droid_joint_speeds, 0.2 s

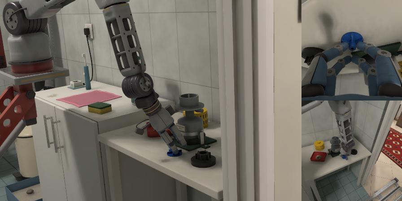R joints 72 67 99 -83 -23 -58, 469 -548 29, 46 -14 -88, 31 95 1, 16, tips 19 -14 147, 18 18 147, -18 6 147, -18 -7 147. Torso joints 553. Base. Camera -301 -1610 525, 52 82 -25, 83 -55 -8

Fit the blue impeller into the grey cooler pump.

[0.00, -0.06, 0.04, -0.04, 0.00, 0.05, 1.00, 0.000, 0.076, -0.036, 0.000, -0.107, -0.051, 0.000, -0.100, -0.065, 0.000, 0.103, -0.061, 0.000, 0.000, 0.000, 0.00]
